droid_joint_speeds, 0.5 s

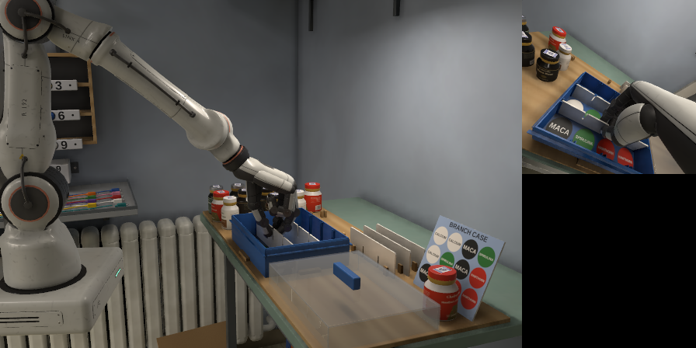R joints -11 -2 132 11 11 -16, 557 134 69, 6 4 -100, 97 22 7, 0, tips 21 54 177, 34 74 179, 9 76 178, -14 58 87, -30 56 79. Torso joints 468. Base. Camera 492 -1003 446, 3 98 -21, 100 -3 -1

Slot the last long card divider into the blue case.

[0.00, 0.01, 0.01, 0.01, -0.02, 0.00, 0.97, -0.001, -0.011, 0.002, 0.002, 0.009, 0.002, 0.000, 0.009, 0.002, 0.000, 0.000, 0.000, 0.000, 0.000, 0.000, 0.000, 0.000, 0.000, 0.000]
